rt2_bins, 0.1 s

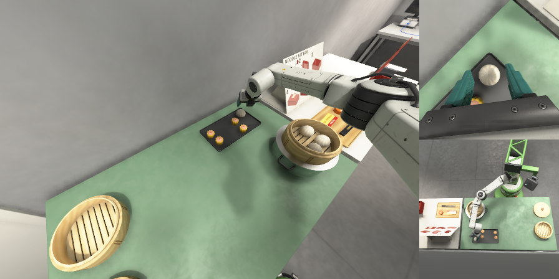R 1006 -265 94, 49 -20 -85, -37 -93 0, 59. Base. Head -24 52. Camera 511 164 577, 56 -25 -79, -41 -91 0

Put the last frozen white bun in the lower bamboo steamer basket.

0 129 129 127 128 128 128 95 128 128 128 128 128
